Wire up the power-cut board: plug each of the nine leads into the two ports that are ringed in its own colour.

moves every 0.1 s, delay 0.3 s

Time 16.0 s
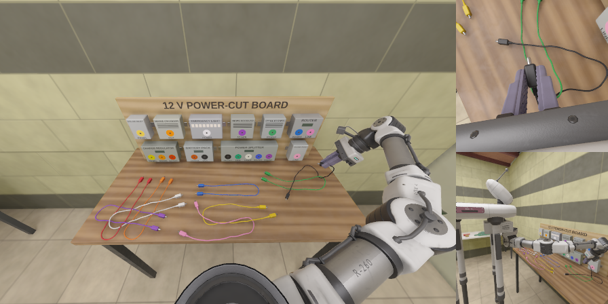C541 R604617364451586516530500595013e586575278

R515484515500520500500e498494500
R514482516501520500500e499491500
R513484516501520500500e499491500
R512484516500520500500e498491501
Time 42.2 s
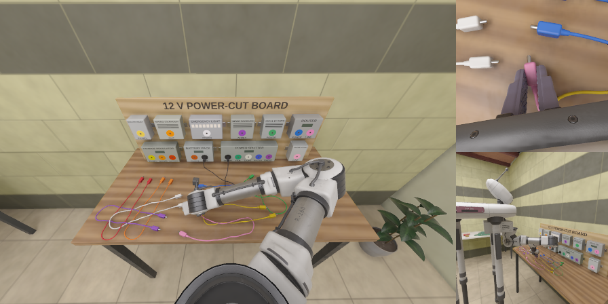C541 R466661339479587545590500543013e563578311

hold
R500491500
R501480500
R504466501e505470492
R508455502e508460485
R511448503e511456478
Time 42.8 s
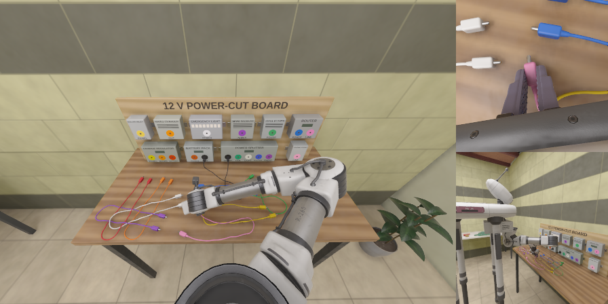C541 R466657339479587545590500543013e563576310

R514446503e514458471
R515446503500502500500e518472470
R517446503500504500500e518486471
R518446504500507501500e515488473
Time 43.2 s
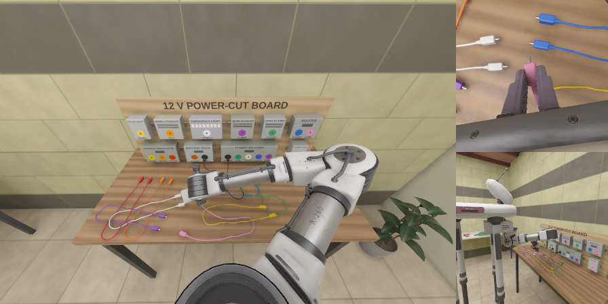C541 R470637340479587545590500543013e568558301

R518446504501511501500e512495480
R518446503501513500500e508494485
R518446503501513500500e506489485
R518446503503512501500e505495489
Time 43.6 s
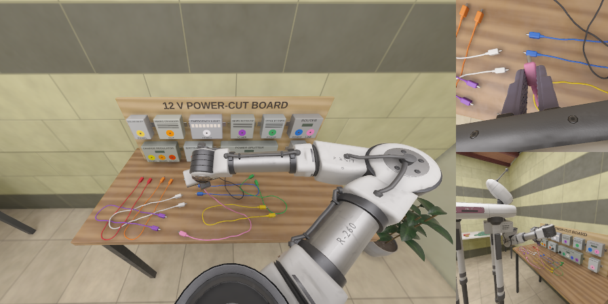C541 R477614341483586547594500534013e574553290

R518446502506512501500e505496489
R519446501510513502500e504489483
R518445501513512501500e503491486
R517446500516510501500e505500490
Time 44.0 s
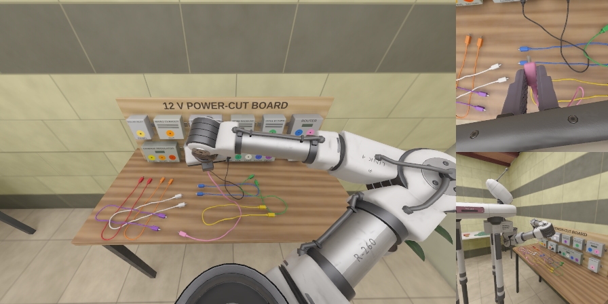C541 R485592342491584554599500517013e577550285

R517447500518507501500
R517449500519504501500
R516450498520501500500
R515452498520500500500e511504478
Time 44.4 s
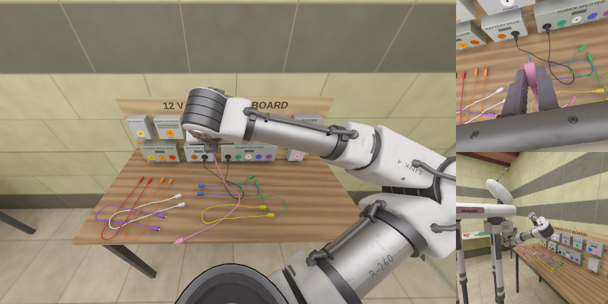C541 R492569342498570571600500502013e579548279

R515453498520500500500e510505479
R515454497520500500500e509507481
R515454496521500500500e509510482
R516452496521500500500e508511484
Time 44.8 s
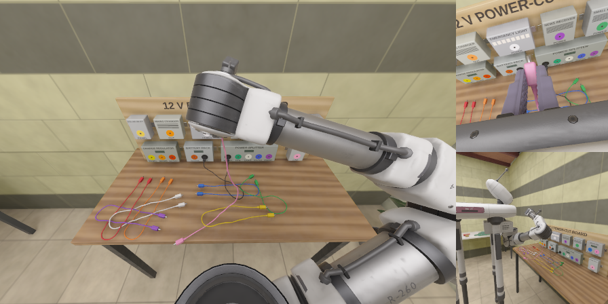C541 R498549342499547588600500502013e583549270

R518450495520501500500e508512487
R520448494519501501500e508513488
R522447492518500501500e507513487
R526447491516500500500e506512487
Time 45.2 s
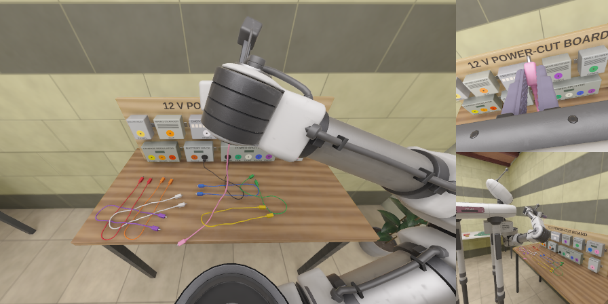C541 R505529340499520598600500501013e586554263

R529449490513500500500e506512488
R535456490509500500500e505513488
R540463490506500500500e506516487
R548474491504500500500e506522486
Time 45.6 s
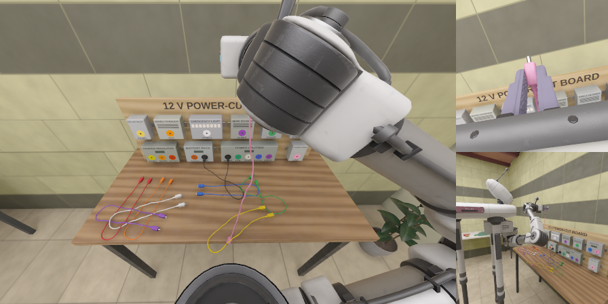C541 R515507336499498600600500501013e589559258

R552486492e507529485
R555500495e506536487
R551508497e505537486
R533508498e502524491
